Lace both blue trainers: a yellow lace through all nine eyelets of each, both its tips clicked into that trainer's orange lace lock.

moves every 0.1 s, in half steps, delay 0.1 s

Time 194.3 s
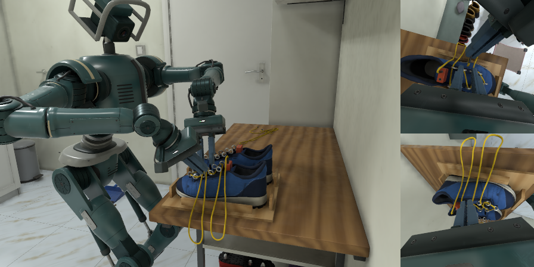C516 R500572437559572536419553526004e394529407 L503573448502590455405515526019e513519546

hold
L497500490500502500500
L495502482498502500500
L495504482498502500500
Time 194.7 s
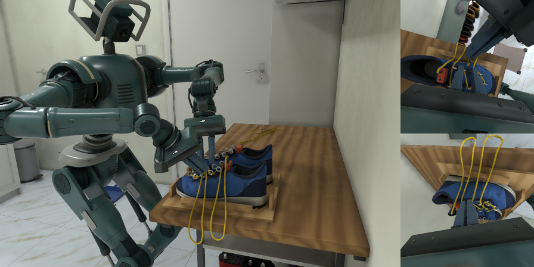C516 R500572437559572536419553526004e394529407 L503573446501589455405515527019e512519544

L497502486498502500500
hold
hold
hold
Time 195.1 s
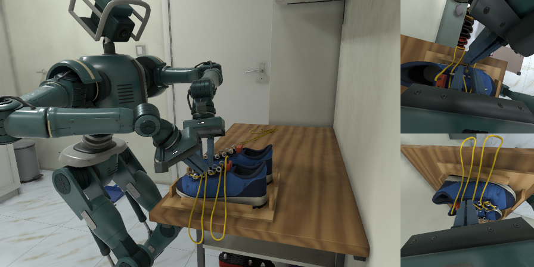C516 R500572437559572536419553526004e394529407 L502574444501589454405515528019e511520543

L500500500500500500482
hold
hold
hold
hold
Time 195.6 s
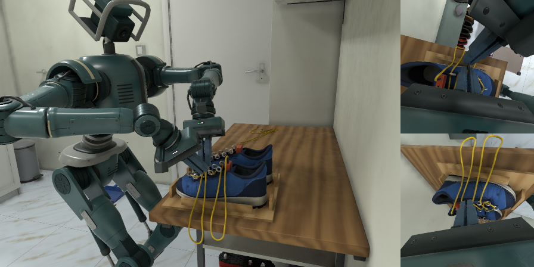C516 R500572437559572536419553526004e394529407 L502574444501589454405515528005e511520543

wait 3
R500500500500500500510
R500500500500500500506
hold
hold
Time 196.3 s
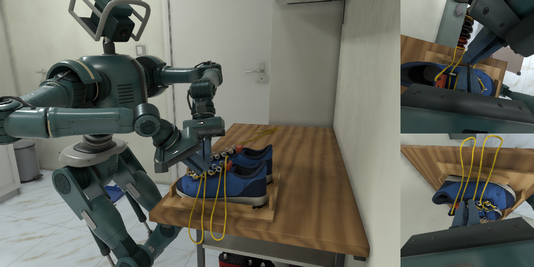C516 R500572437559572536419553526009e394529407 L502574444501589454405515528004e511520543

R503498508498500504521 L505502512496500498500
R504496522493504511500 L508504533489502491500
R507492536487508519500 L514506559481504483500
R509490543486510525500 L515508577477504480500
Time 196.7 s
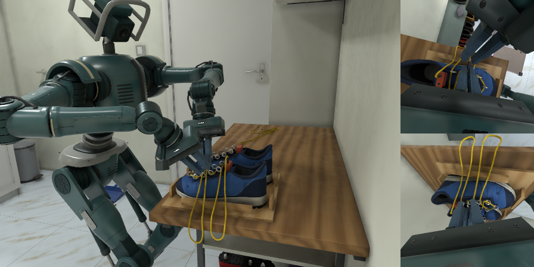C516 R501572440556576533417549526026e399528406 L503574449504586450406521528004e516519552

R511490543486510523500 L515510577477504482500
R509496537487508519500 L513512565481504485500
R510506531491506513500 L514516549487504489500
R516520529 L517522535
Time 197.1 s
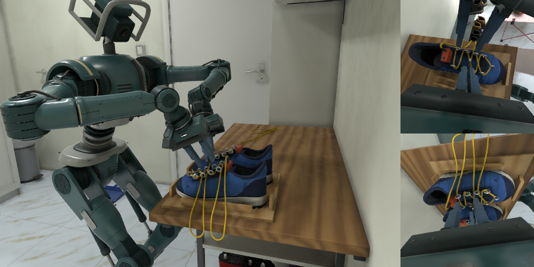C516 R503571448544587522412538527030e411527407 L506576464513576436411536526004e523520569

R516524525e528504506 L521520519
R511520515e516500503 L522510500
R507512508500500500500 L520500493
hold
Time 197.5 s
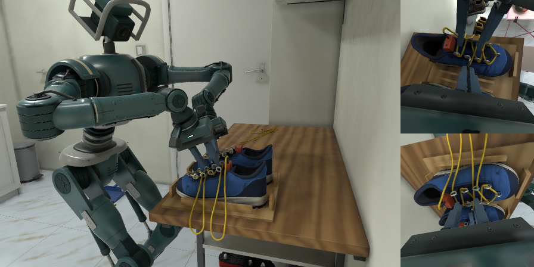C516 R506574453543588521411537527030e415528408 L510579467513575435411538526004e523521572

hold
hold
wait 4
R500500502500500500480 L500508498
R500500504 L502516496
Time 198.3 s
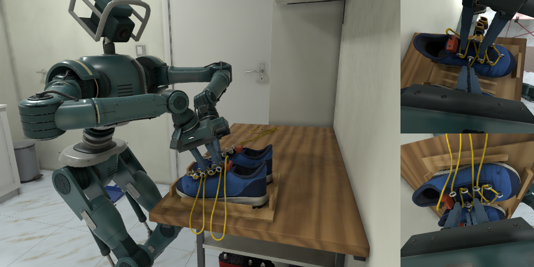C516 R506575453543588521411537527030e416528408 L511579466513575435411538526004e523521572

R502506504 L502514494500498500500
R506514502 L500506494
R508518501 L497502490
R506516502 L495500486
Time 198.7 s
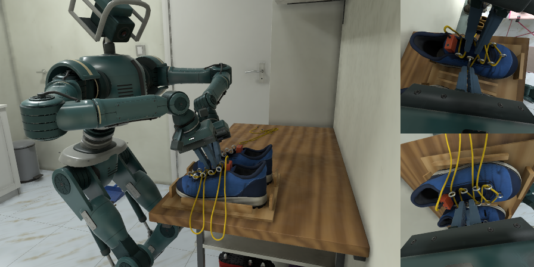C516 R506576453543588521411537527010e416528408 L512581465514575436411538525004e523523570

R504510502 L495498484
R502506500 L495496484e495492484
L495498488
L495498492
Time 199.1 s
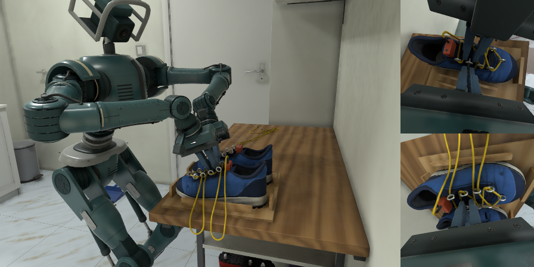C516 R508579454543588521411537527010e418529408 L511581462514575436411538525004e522523567

L500500496
hold
hold
hold
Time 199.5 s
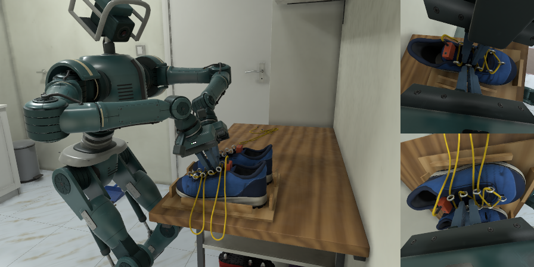C516 R508579454543588521411537527010e417529408 L510581461514575436411538525004e522522566

R500500500500500500495
R500500500500500500495
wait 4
R502500500500500500490
hold
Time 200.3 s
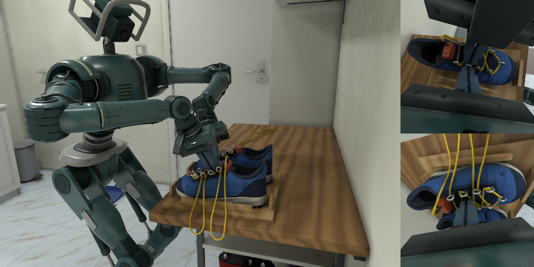C516 R507579454543588521411537527005e418529408 L510581461514575436411538525004e522522566

hold
R500500500
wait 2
L498500500500500500510
R500500500498502500500 L496500500500502500506
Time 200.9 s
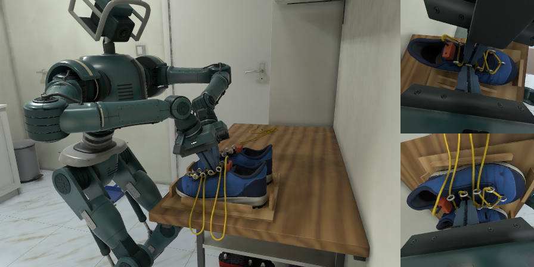C516 R508579454543588521411537527004e418529408 L510581461514575436411538525004e522522566

R498498494490504503500 L498500502498502500500
R495494488480508505500 L502500502496502500500
R493490484472512506500 L502500502490504503500
R493488484469514508500 L500498502486506505500
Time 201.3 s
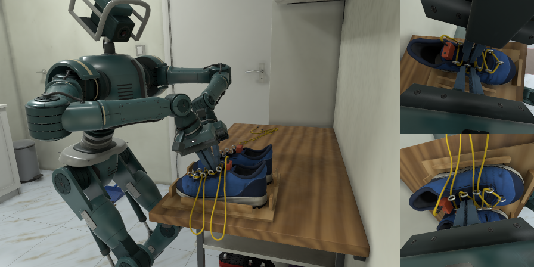C516 R507578452541590511411537527004e420527409 L510581461513574434411538526010e523524568

R491486485470512508500 L498498502484506505500
R491484485476510506500 L500496502486504503500
R491486487486506503500 L498494502
R491486487496502500500 L496490502
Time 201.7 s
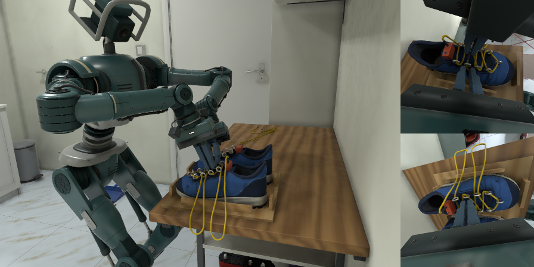C516 R505576449537593492412538527004e424525410 L510581461508568427411538525010e523527572

R491488487508498497500 L494486502502500500500
R491486489516494497500 L494484504506498498508
R492484495512494497500 L494480504510496497500
R494480500506496498500 L492480505514494497500
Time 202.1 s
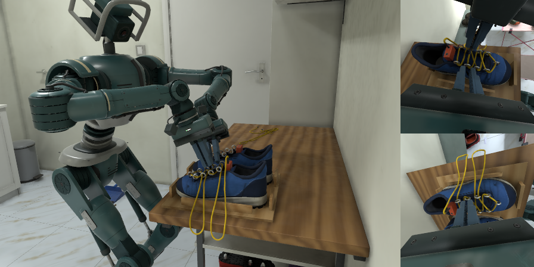C516 R503572447538592496412538528004e419524408 L509577462510569428411538525018e523524572

R496488502510494495500 L494486500516494501500
R500500500517490491500 L494494494518492505500
R502508498523486486500 L495498488521490507500
R502508498525486484500 L495496486523490506500e483470451
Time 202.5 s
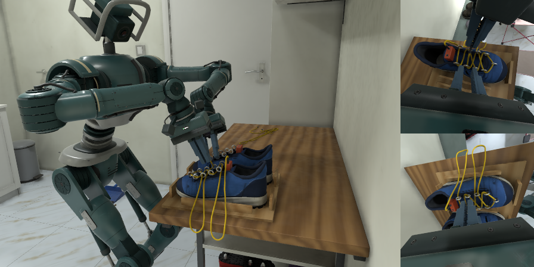C516 R503571447543590507412540526004e412526407 L507575462512577438409534525018e522518565

R502506498525486484500e451510493 L497496488523490506500
R504506498527486484500 L495496488523490506500
R504506500527484484500 L495496490523488506500
R502506500525484484500 L495496490522488504500
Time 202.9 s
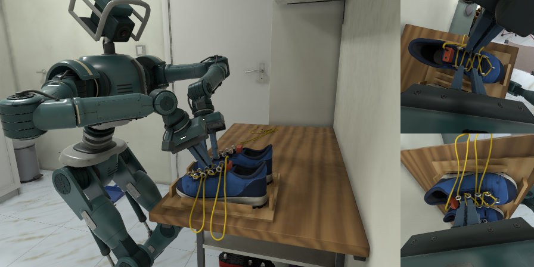C516 R503572446552581528415546525004e404528407 L507574459512587452406526523018e517514556

R500504498525486484500 L495494488523490506500
R500504498525486484500 L493496488523490506500
R500504498521488486500 L495496490518492505500
R502502498515492491500 L496498494512494503500
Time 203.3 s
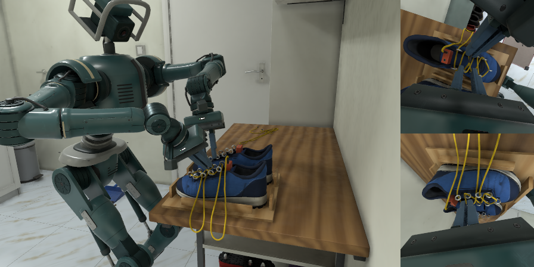C516 R503573446556569545418551525004e400531407 L506573457512593466404519519018e514512549

R500500498508496495500 L500498498506496502500
R500500500
hold
hold
